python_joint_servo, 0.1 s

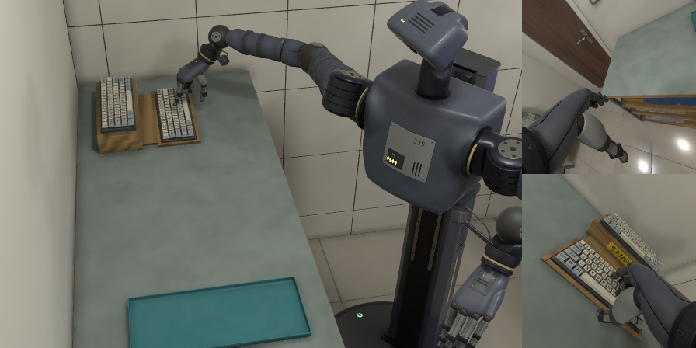R joints 110 133 -96 63 100 -64 -46, 69 -813 60, 0 1 -100, 88 -48 0, 42, tips 15 14 124, 16 100 125, 6 43 74, -10 40 66, -21 39 59. L joints 79 84 -59 125 76 -79 41, 460 351 223, 0 0 -100, -100 0 0, 96, tips 15 12 123, 21 -106 124, 4 -106 125, -13 -107 122, -28 -104 102. Torso joints 685. Base. Camera 1396 694 1284, -59 -54 -61, -68 74 1
right.servo_j([1.919, 2.313, -1.679, 1.105, 1.743, -1.125, -0.797])
right.gripper.move(0.042)
right.move_thumb(0.015, 0.014, 0.124)
right.move_index(0.016, 0.100, 0.125)
right.move_middle(0.006, 0.043, 0.074)
right.move_ring(-0.010, 0.040, 0.066)
right.move_little(-0.021, 0.039, 0.059)
left.servo_j([1.381, 1.460, -1.036, 2.181, 1.330, -1.377, 0.721])
left.gripper.move(0.096)
left.move_thumb(0.015, 0.012, 0.123)
left.move_index(0.021, -0.106, 0.124)
left.move_middle(0.004, -0.106, 0.125)
left.move_ring(-0.013, -0.107, 0.122)
left.move_little(-0.028, -0.104, 0.102)
torso.move(0.685)
base.move(0.000, 0.000, 0.000)

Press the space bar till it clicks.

right.servo_j([1.917, 2.317, -1.690, 1.130, 1.725, -1.094, -0.744])
right.gripper.move(0.041)
right.move_thumb(0.015, 0.015, 0.124)
right.move_index(0.016, 0.101, 0.125)
right.move_ring(-0.010, 0.041, 0.066)
